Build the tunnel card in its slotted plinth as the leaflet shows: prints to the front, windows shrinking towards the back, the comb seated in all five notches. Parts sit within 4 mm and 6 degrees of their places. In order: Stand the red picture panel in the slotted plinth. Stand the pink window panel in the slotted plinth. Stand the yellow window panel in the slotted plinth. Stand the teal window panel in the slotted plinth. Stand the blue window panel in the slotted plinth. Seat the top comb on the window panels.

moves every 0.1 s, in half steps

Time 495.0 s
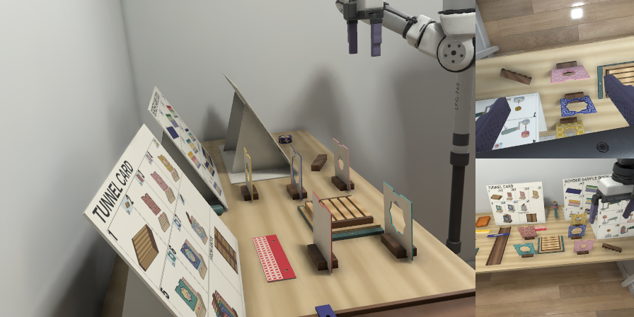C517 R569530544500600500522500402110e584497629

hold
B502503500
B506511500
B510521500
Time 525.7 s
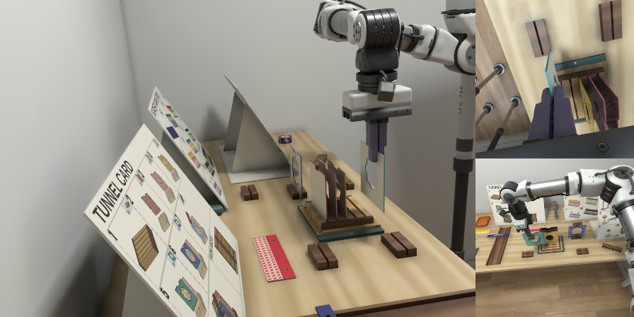C517 R552571461499600503401500486002e554509548

R456508597504500500500
R462522582504500500500
R472532560504500500500
R485536530
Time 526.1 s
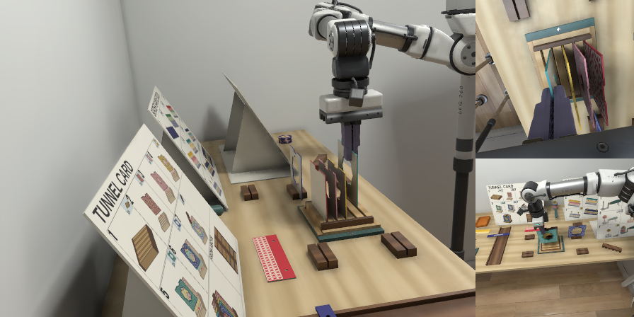C517 R545576477499600505401500486002e553510563

R494530510
R499516502
hold
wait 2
R500502500
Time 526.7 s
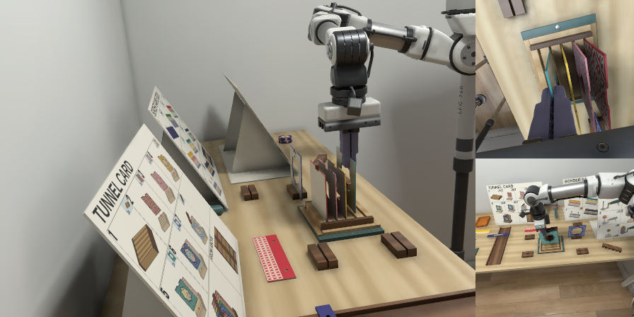C517 R545579477499600506401500486002e553511564

R500508500
R499512502
R500512500
R501508498
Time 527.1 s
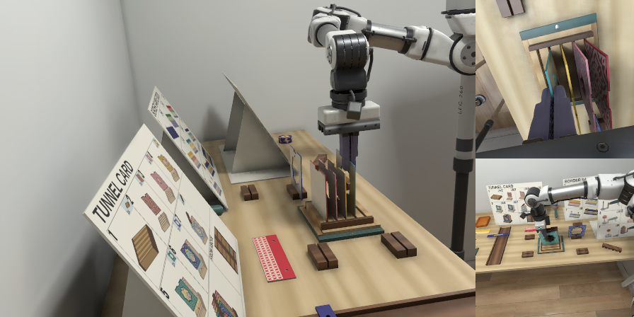C517 R545581478499600506401500486002e552512564

R501506494
R501506494498500499500
R500508500496500500500
R499508506494500499500
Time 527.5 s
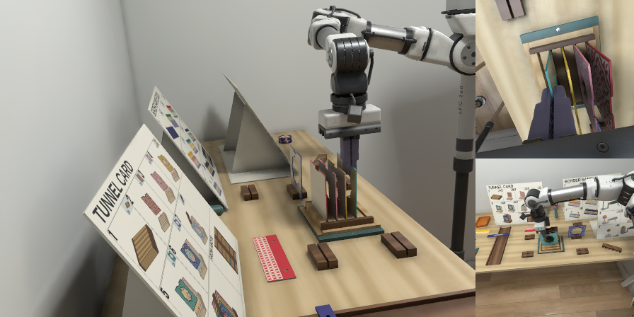C517 R545582477499600504401500486002e552513564

R500506507494500499500
R499506506494500499500
R500506504
R500508504498500499500
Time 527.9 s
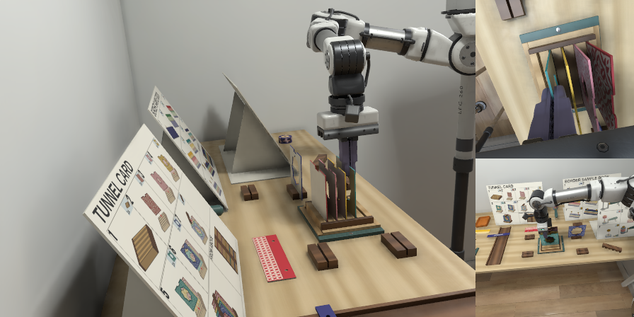C517 R545584478500600500401500486002e552515568

hold
hold
R500502500500500500511
hold
hold
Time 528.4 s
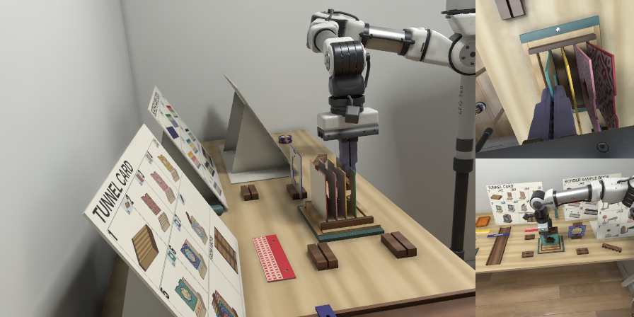C517 R545584478500600500401500486007e552515568

hold
hold
R500480500
R500452500
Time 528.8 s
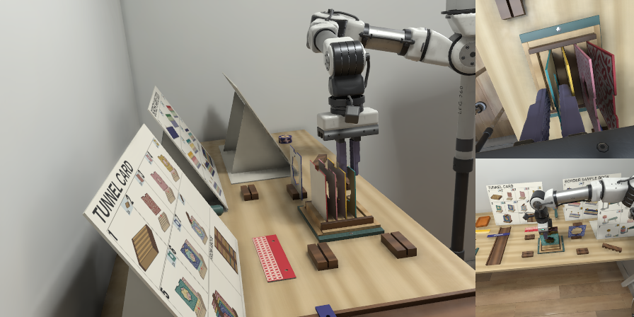C517 R545583478500600500401500486013e552514569

R500450500
R500474500
hold
hold
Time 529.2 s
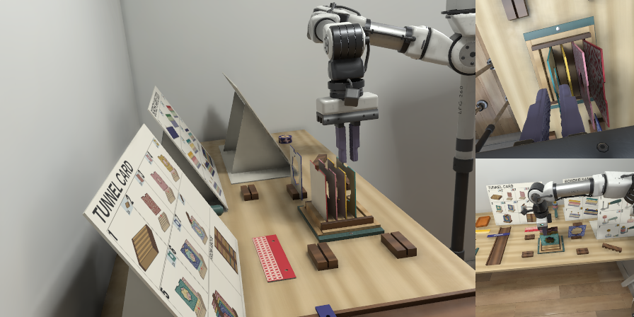C517 R545576478500600500401500486013e553511569

R499498502500500500519
R495490513
R485480530
R470480556
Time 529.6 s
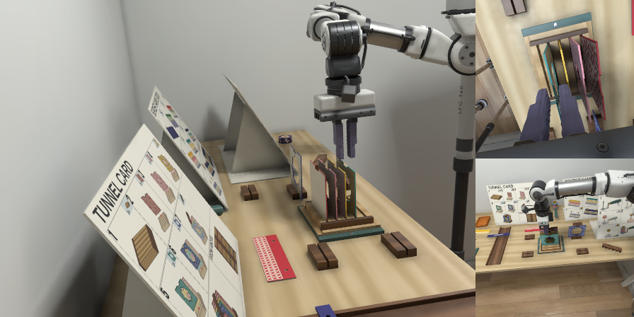C517 R543574482500600500401500486015e554510572

R459486575
R453492586
R451498589
R450502591
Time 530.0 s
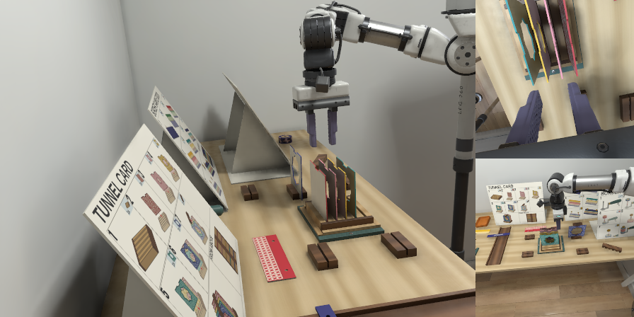C517 R534572499500600499401500486032e558510587

R451508589
R453520586
R458534577
R474550550502500501500
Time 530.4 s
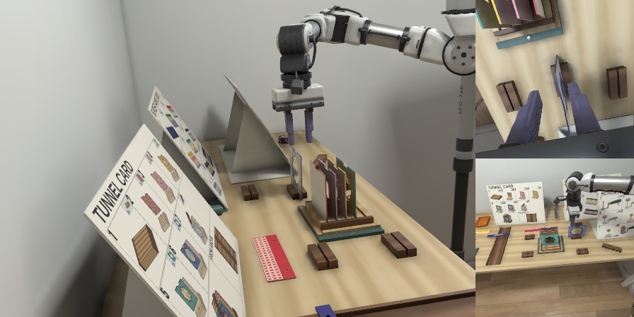C517 R524576518500600499401500486032e563514600

R492560518
R499550502
R500534500
R501516498
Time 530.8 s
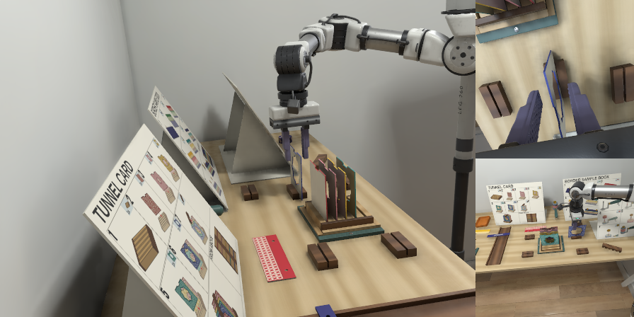C517 R523587520500600500401500486032e562519601

hold
R500500500
hold
R500500500500500500468
R500500500
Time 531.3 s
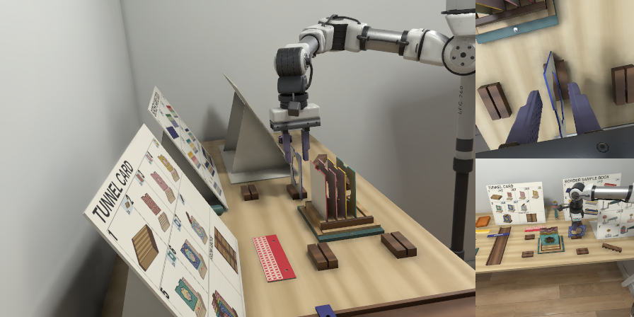C517 R523587520500600500401500486032e562519601

hold
hold
hold
hold
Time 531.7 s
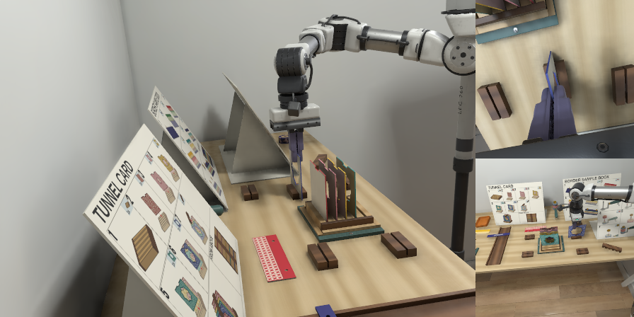C517 R523587520500600500401500486002e562519601

R500496500
R500476500
R500452500
R502422497
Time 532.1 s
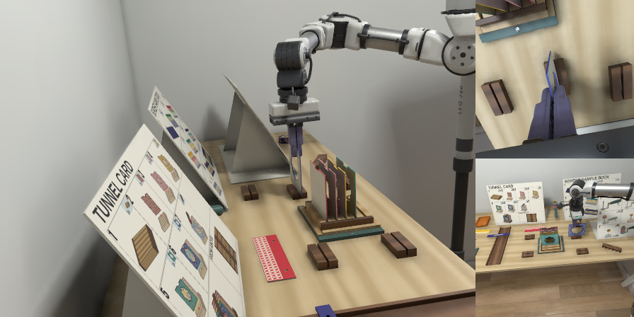C517 R523582520500600500401500486002e563516601

R505402491503500499500
R512394484
R519398472503500499500
R529410454
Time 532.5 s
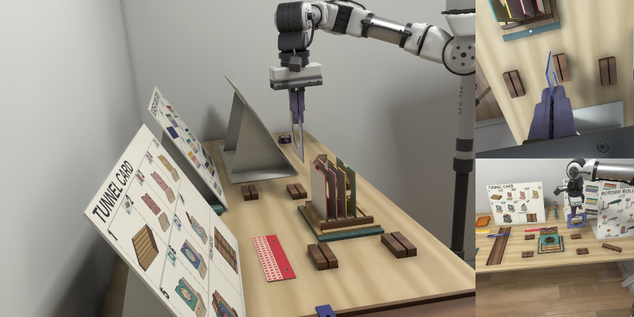C517 R525560517500600501401500486002e564506597

R540426438502500501500
R549448422503500502500e481484441
R556470415e472504433
R559488409503500499500e475502428
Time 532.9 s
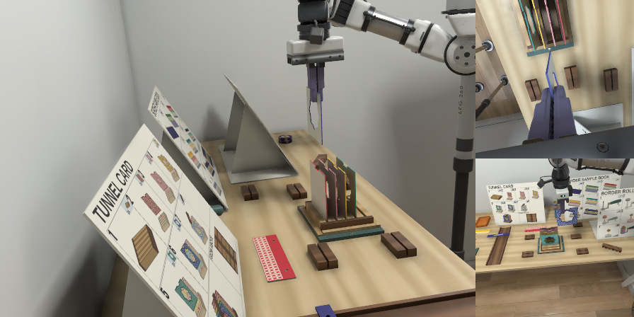C517 R535548501499600503401500486002e561501585

R559502409
R555526416
R548554429500500500500
R534580448501500498500
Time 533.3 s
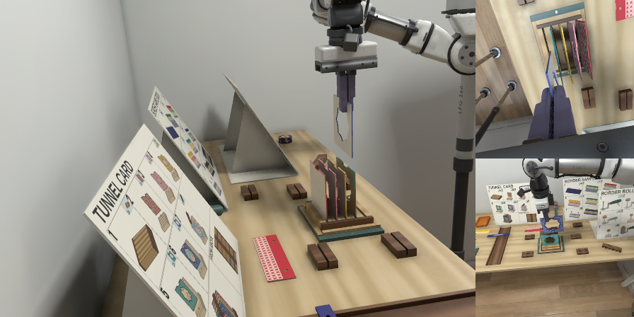C517 R547554483499600505401500486002e557502570

R522596466
R511594481502500501500
R505582491
R502560497
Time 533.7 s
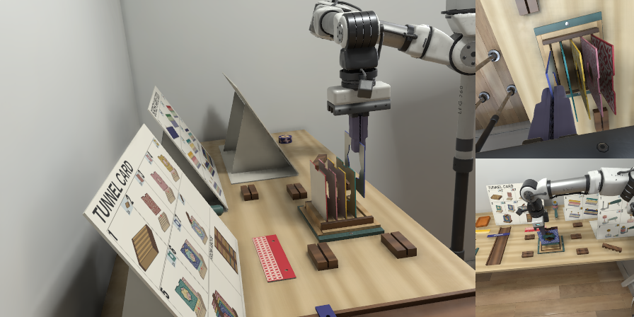C517 R550573478499600506401500486002e553510564

R500540500
R499520502
hold
hold
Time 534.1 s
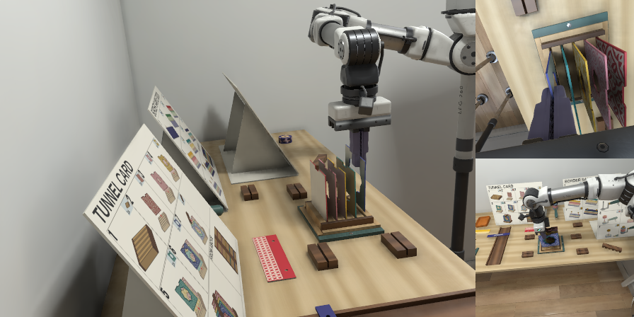C517 R550579478499600506401500486002e552512565

hold
R500502500
R500506500
R502510501498500499500
R500512500
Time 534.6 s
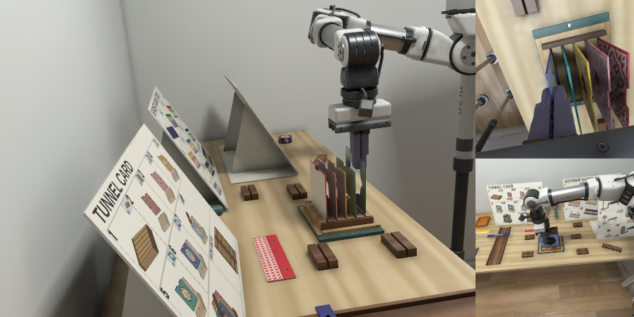C517 R550580478500600505401500486002e552513565

R501510498
R501508494
R501506494
R501506498497500498500
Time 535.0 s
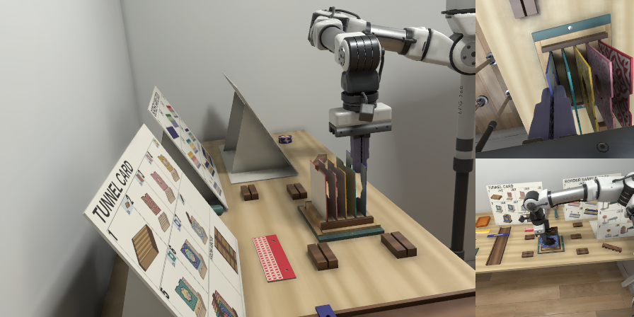C517 R550582477499600505401500486002e552514564

R500506504494500499500
R500508507492500498500
R500508507494500499500
R500508504496500500500
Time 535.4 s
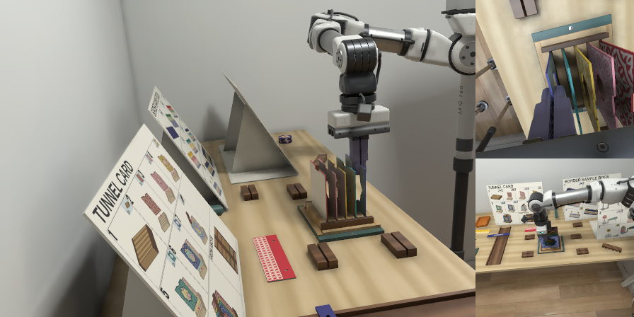C517 R550583478500600500401500486002e552515568

R501508503
R499504502
hold
hold
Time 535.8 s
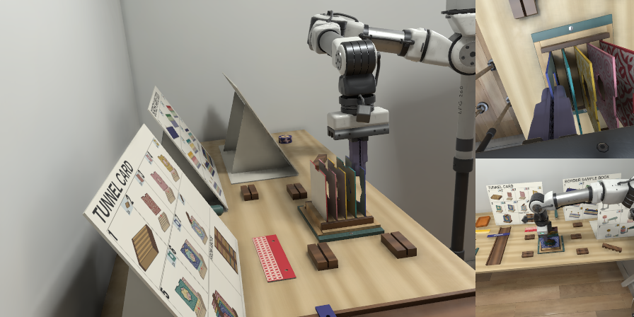C517 R550584478500600499401500486002e552516569

R500502500500500500511
hold
hold
hold
R500500500
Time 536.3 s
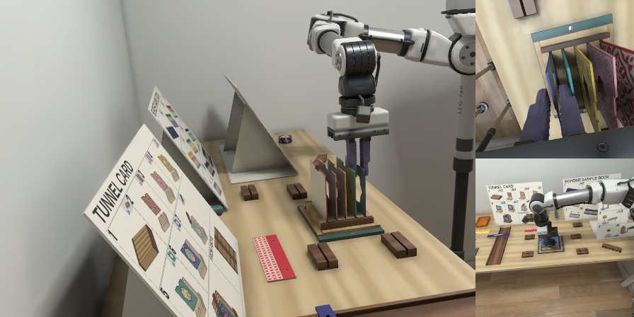C517 R550584478500600500401500486013e552516569

hold
R500482500
R500454500
R500448500
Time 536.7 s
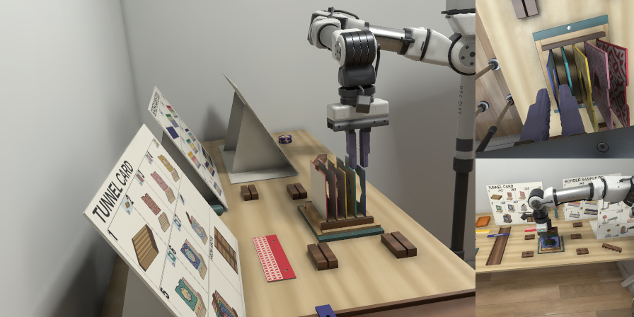C517 R550578478500600499401500486013e552514569

R502472501
hold
hold
hold
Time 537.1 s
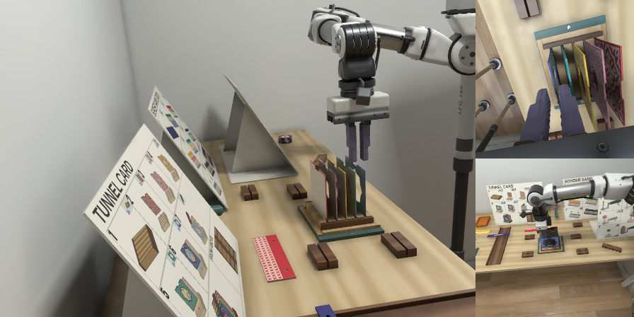C517 R550576479500600499401500486013e553512569

R497500521500502500540
R494500547500506500540
R491500576500512500540
R490500593501514498540
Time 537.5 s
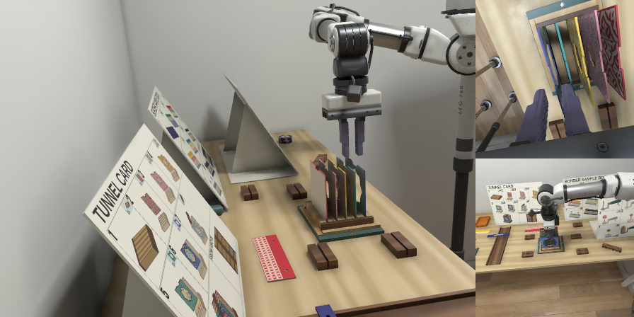C517 R549576491500600499400500492025e555512579

R488500604501514498537
R489500607500516500500
R489500607500516500500
R487500606503516499500
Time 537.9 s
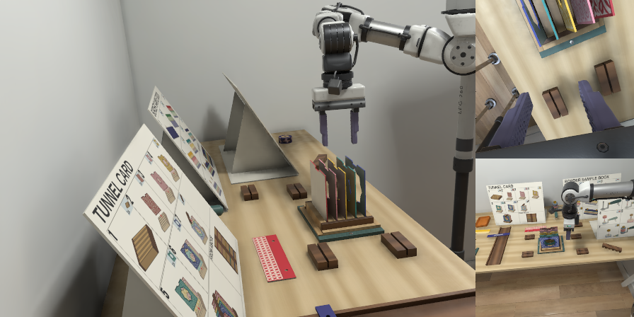C517 R546576514500600499400500503055e563511600

R487502606503516499500
R489502607500516500500
R489504607500514500500
R487506606503516499500
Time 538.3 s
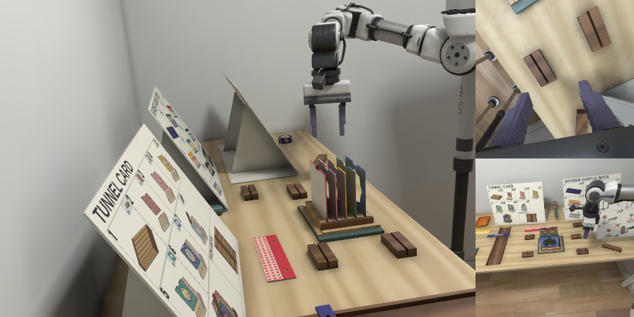C517 R544577537500600499401500515055e577512619

R487512606503516499500
R488520604500516500500
R489530600500516500500
R488540592500514500500
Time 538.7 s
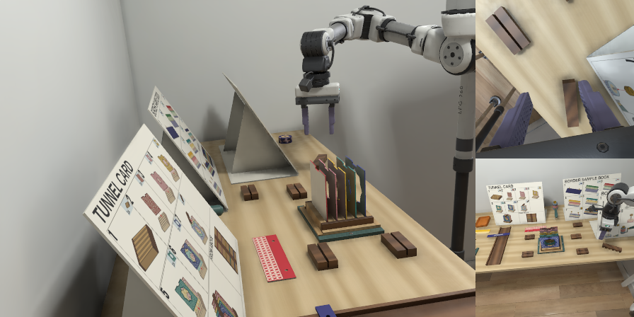C517 R542582559500600500404500527055e592515632

R490552573500512500500
R493558552502512501500
R497548529503510499500
R498534511
